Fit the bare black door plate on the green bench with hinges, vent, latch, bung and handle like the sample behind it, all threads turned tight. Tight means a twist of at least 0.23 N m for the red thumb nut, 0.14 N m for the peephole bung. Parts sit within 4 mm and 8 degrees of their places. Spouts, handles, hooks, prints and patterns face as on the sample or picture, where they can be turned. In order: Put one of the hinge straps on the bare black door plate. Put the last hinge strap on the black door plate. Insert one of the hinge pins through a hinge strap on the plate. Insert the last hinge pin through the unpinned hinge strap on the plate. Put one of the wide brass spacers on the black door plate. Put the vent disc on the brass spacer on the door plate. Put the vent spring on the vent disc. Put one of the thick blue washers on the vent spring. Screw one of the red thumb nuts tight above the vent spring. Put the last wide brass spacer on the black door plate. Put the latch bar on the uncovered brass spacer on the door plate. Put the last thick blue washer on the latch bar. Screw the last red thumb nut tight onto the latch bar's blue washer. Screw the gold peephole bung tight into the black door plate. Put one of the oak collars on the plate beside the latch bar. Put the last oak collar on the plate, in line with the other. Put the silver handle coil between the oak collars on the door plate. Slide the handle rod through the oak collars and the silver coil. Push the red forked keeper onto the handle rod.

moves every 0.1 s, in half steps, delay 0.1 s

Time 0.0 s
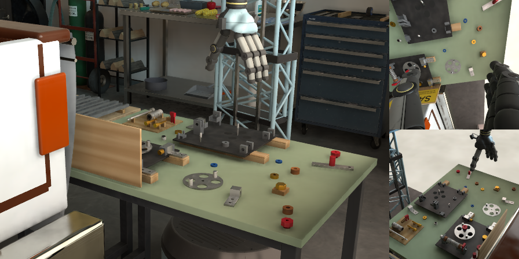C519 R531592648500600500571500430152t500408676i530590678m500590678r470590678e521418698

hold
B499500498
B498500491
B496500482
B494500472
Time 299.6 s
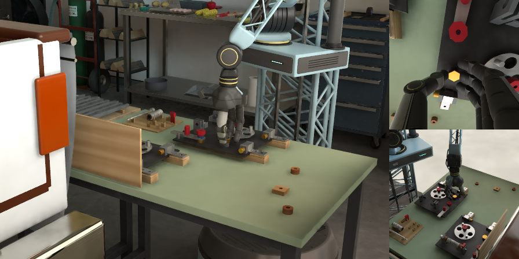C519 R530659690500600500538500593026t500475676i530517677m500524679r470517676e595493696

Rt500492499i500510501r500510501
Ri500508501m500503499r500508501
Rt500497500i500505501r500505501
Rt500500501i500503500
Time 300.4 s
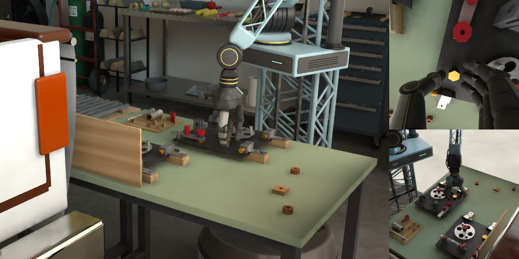C519 R530659690500600500512500599036t500469676i530528678m500529678r470528678e594492697

R500500502500422500500e476486507
R500500502500418500500
R500500500500416500500e472486509
R498500500500416500500
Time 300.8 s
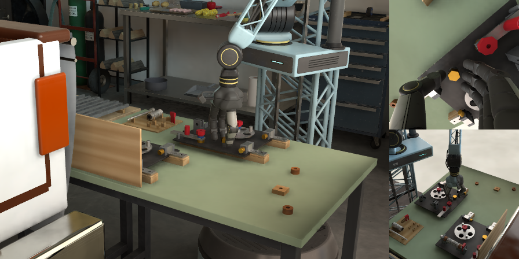C519 R530659690500600500459500591036t500469676i530528678m500529678r470528678e588489699

R498500500500416500500e468484511
R500498502500414500500
R500498500500414498500e464484515
R498500502500412498500
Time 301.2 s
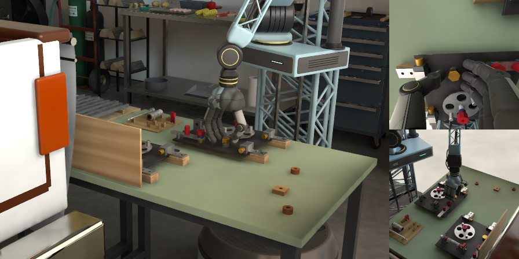C519 R530659690500600500412500548036t500469676i530528678m500529678r470528678e580485702

R498500500500410500500e460484515
R498498500498408500500e460484515
R500500500498406500500
R500500500500404500500
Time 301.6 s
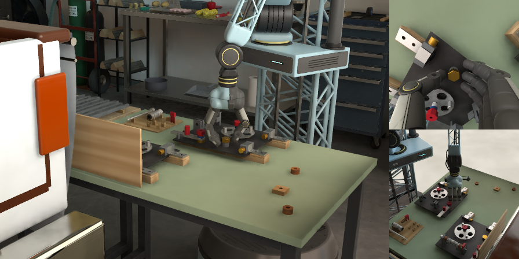C519 R530659690500600500402500479036t500469676i530528678m500529678r470528678e571481705

R498498500500402500500
R500500500500398500500
R500500500500394500500
R500500500500392500500
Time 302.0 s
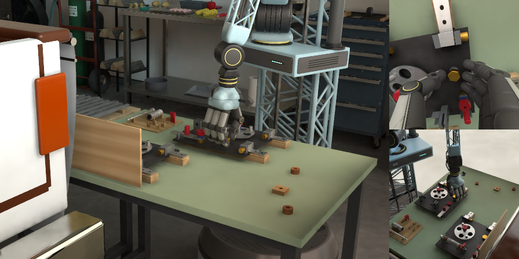C519 R530659690500600500445500417036t500469676i530528678m500529678r470528678e560478710

R500500500500392500500e462494517
R500500500500392498500
R500498498500392498500
R500498500500392500500
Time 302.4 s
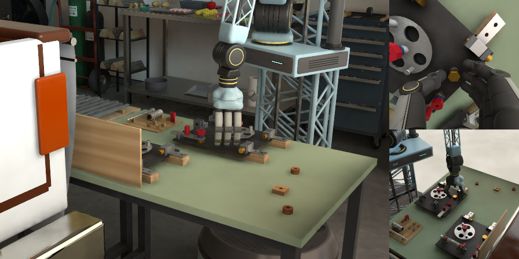C519 R530659690501600500525500403036t500469676i530528678m500529678r470528678e551477713

R500500500500394500500
R502500500500394500500
R500500500500392500500
R500500502500392500500
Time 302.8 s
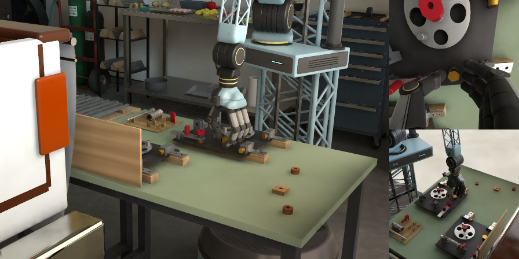C519 R530659690500600500588500452036t500469676i530528678m500529678r470528678e544477716

R500500500500394500500e476500509
R500500500500394500500
R502500502500392500500
R500500502500392500500
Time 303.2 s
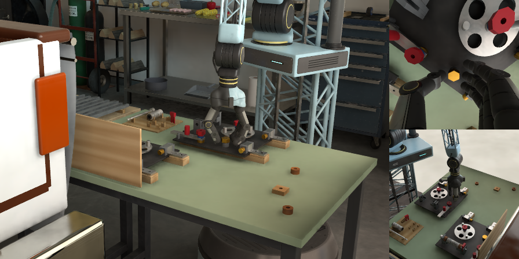C519 R530659690500600500595500532036t500469676i530528678m500529678r470528678e538477719

R500500502500392500500e472502515
R500500502500402500500
R500500502500418498500e476502511
R500500500500444498500
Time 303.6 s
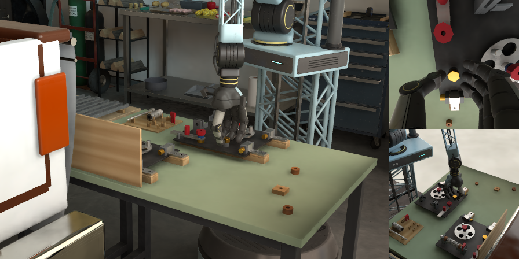C519 R530659690500600500548500588036t500469676i530528678m500529678r470528678e533477722

R500500500500474500500
hold
hold
Rt500503500i500497500m500497500r500498500
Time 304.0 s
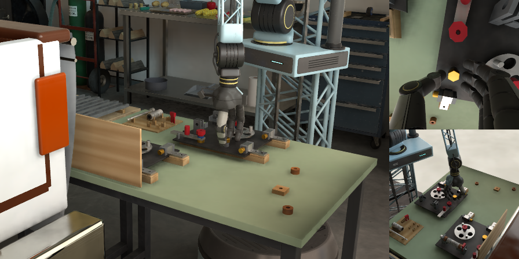C519 R530659690500600500538500593036t500469676i530528678m500529678r470528678e532477722

Rt500506500i500493500m500494500r500494500
Rt500509500i500490500m500491500r500491500
Rt500504500i500495500m500496500r500496500
Rt500501500i500495500m500496500r500496500
Rt500502499i500499500m500499500r500499500
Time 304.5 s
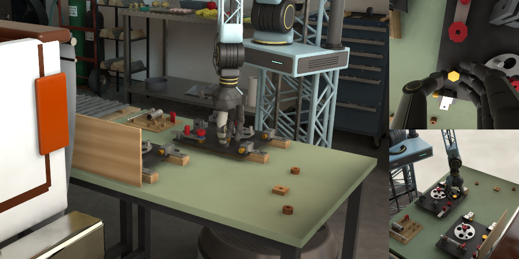C519 R530659690500600500538500593024t500475676i530519678m500522678r470521678e532477722

Rt500509497i500496499m500496499r500496499
Rt500515495i500494498m500493498r500494498
R500500500500512500500t500517494i500493497m500492497r500493498
R500498502500538500500t500517494i500494498m500490497r500494498
R502498502500566500500i500496499m500489497r500496499
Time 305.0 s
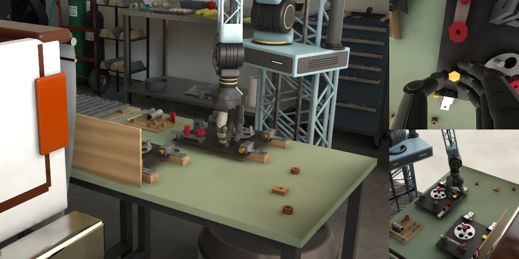C519 R530659690500600500544500590021t500478675i530513676m500522678r470515676e533477721

R502500502500592500500
R502498502500606500500
R502498502500610500500t500514495
R502500502500610500500t500513495
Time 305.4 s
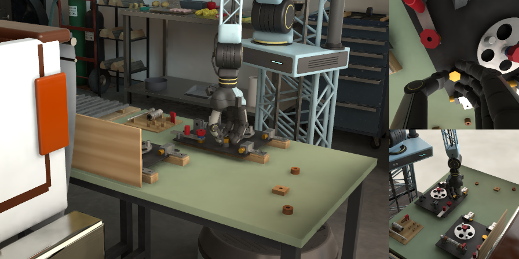C519 R530659690501600500591500540021t500479675i530511675m500522678r470512675e538477719

R502500502500610500500
R502498500500610500500i500501500r500501500
R502498500500610500500t500512496m500489497
R502500500500610500500e540500481
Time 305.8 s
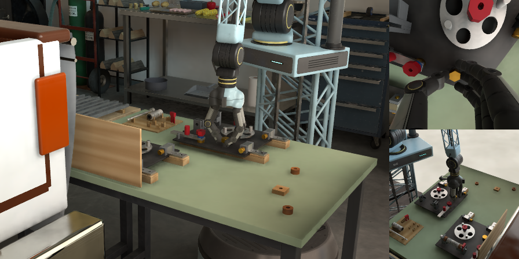C519 R530659690501600500592499460021t500478675i530511675m500522678r470512675e543477717

R502500498502610500500
R502500498502614500500t500511496
R502500498500612502500m500490497r500501501
R500500498500610502500
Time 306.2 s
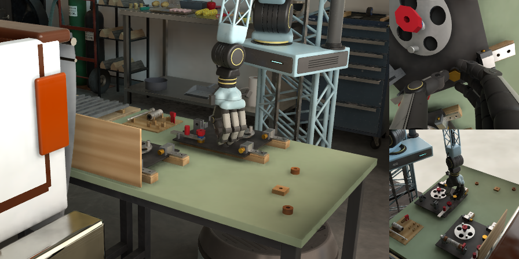C519 R530659690501600500533500406021t500478676i530511675m500522678r470513675e551477713

R500500498500610500500
R500500498500610500500
R500500498500612500500
R500500498500610500500i500501501
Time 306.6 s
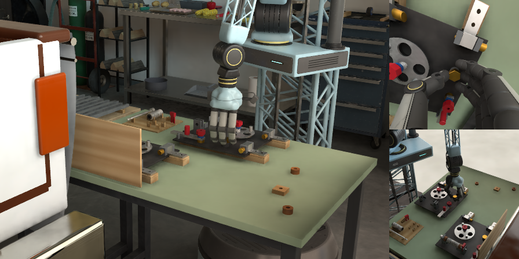C519 R530659690501600500453500412021t500478676i530511675m500522678r470514676e559479709

R498500500500608500500t500510497e557514477
R498500500500604500500
R498500500502600500500
R498500500502596500500
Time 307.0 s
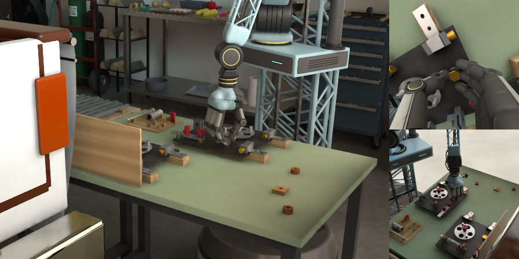C519 R530659690501600500404501472021t500478676i530513676m500522678r470514676e571482705

R500500500500594502500t500509497m500491497r500501500
R498500500500592502500i500501500e546518481
R498500502500590500500t500508497
R500500500500588500500m500492497e540520483
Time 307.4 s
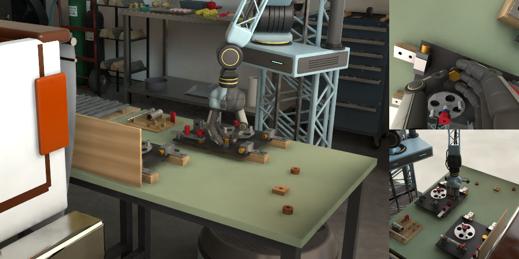C519 R530659690500600500409500541021t500478676i530513676m500522678r470515676e580485701

R498500502500586500500
R500500502500584500500t500509497
R500500502502584500500t500510496m500491497e536520489
R500500502502584500500t500511496i500498500m500490497r500499500
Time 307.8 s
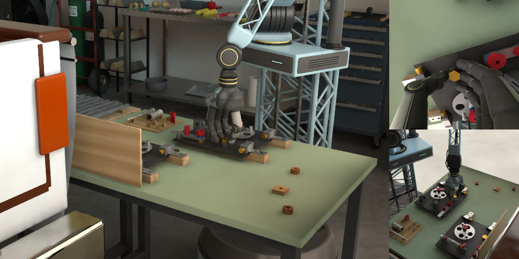C519 R530659690500600500453501588021t500478676i530513676m500522678r470515676e588489698

R500500502500584500500e532520489
R500500502500582500500t500511496m500489497r500498500
R500500502500576500500
R500500502500566500500m500490497
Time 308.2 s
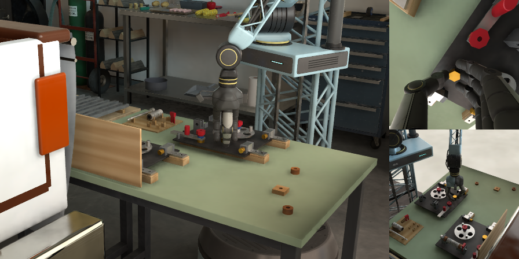C519 R530659690500600500514500599021t500478676i530512676m500522678r470514676e594493696

R502500502500540500500t500510497r500501500e516510494
R502500502500514500500t500509497i500501500
Rt500508497
Rm500491497
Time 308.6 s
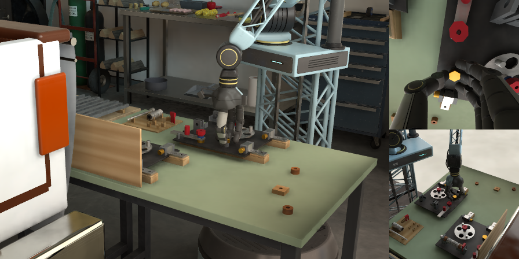C519 R530659690500600499538501592021t500478676i530512676m500522678r470514676e596494696

Rt500506498m500493498
Rt500503499m500497499
Rt500499500m500501500
Rr500501500
Ri500501500m500501500
R500500502t500499500i500502500m500501500r500502500
Rt500498500i500504500m500503500r500503500
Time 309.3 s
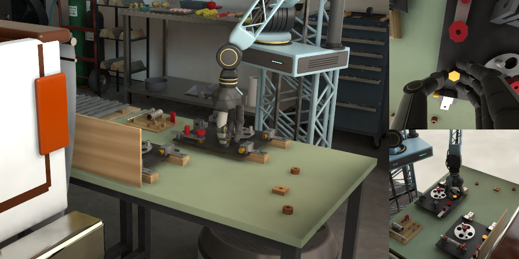C519 R530659690500600499538500593025t500476676i530513676m500524678r470515676e596494696

Rt500494500i500509501m500506500r500509501
Rt500492499i500513501m500506499r500511501
Ri500511501m500503499r500510501
Rt500498500i500507501r500506501
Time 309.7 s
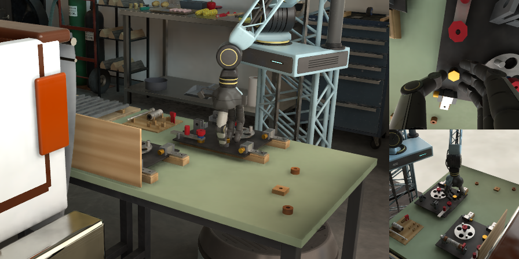C519 R530659690500600500538500593037t500469676i530525677m500529678r470525677e596494696

hold
R500500500500498500500i500502500
R500500500500476500500i500501500
R500500500500450500500i500501500m500500501
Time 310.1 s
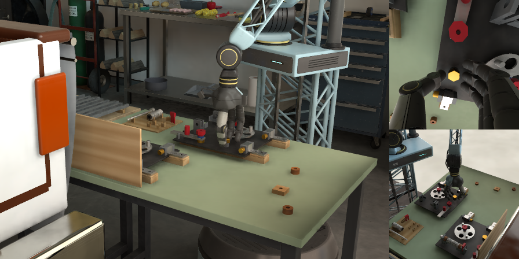C519 R530659690500600500531500595037t500469676i530528678m500529677r470528678e595493696

R498498502500432500500
R500498502500422500500e480486510
R500500502500418500500m500499500
R500500500500416500500
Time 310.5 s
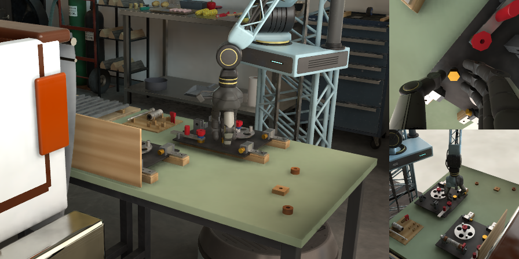C519 R530659691500600500475500597037t500469676i530528678m500529678r470528678e590490698

R498498500500416500500e472484509
R498500500500416500500
R500500500500414500500e468486511
R498500500500414500500
